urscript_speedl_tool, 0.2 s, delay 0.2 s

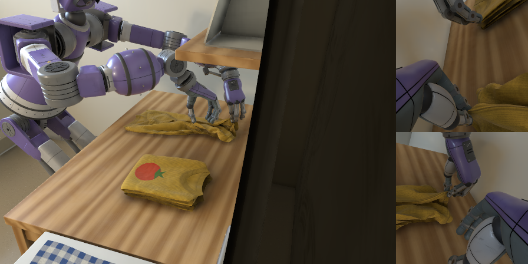R 25 470 932, 0 100 0, 92 0 39, 34, tips 15 22 124, 21 71 126, 4 71 125, -13 72 122. L 146 524 1044, 18 98 2, -12 1 99, 0, tips 15 -37 126, 21 -52 126, 8 -50 125, -13 -47 122. Base. Camera 592, 2 49 87, 100 -3 0

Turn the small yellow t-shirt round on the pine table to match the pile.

speedl(in_tool([0.000, 0.000, 0.000, 0.00, 0.00, 0.00]), a=5) # right
rq_move(165) # right
set_thumb([0.000, 0.000, 0.000]) # right
set_index([0.000, 0.000, 0.000]) # right
set_middle([0.000, 0.000, 0.000]) # right
set_ring([0.000, 0.000, 0.000]) # right
speedl(in_tool([-0.016, 0.055, -0.033, 0.00, 0.00, 0.00]), a=5) # left
rq_move(255) # left
set_thumb([0.000, 0.000, 0.000]) # left
set_index([0.000, 0.000, 0.000]) # left
set_middle([0.000, 0.000, 0.000]) # left
set_ring([0.000, 0.000, 0.000]) # left
set_base([0.000, 0.000, 0.00])
